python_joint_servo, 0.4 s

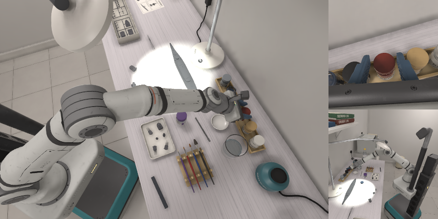R joints -47 51 75 98 -13 93, 657 577 69, 68 42 -60, 52 -86 -1, 47. Torso joints 350. Camera 515 190 718, -23 36 -91, 90 43 -6
arm.servo_j([-0.828, 0.896, 1.305, 1.703, -0.225, 1.615])
arm.gripper.move(0.047)
torso.move(0.350)

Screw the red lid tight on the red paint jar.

arm.servo_j([-0.746, 0.882, 1.331, 1.512, 0.080, 1.573])
